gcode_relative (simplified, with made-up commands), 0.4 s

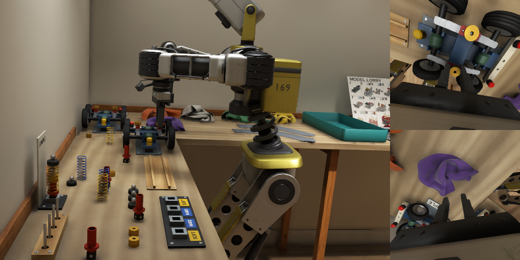R 290 -480 151, 0 0 -100, -81 59 0, 29. L 307 -167 91, 0 0 -100, 21 -98 0, 23. Base. Camera 291 1311 384, -8 -98 -21, -100 6 7

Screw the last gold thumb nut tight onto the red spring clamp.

T2 G91 G1 X0.3 Y0.0 Z-0.8 A-0.1 B0.0 C-47.3 S0.4
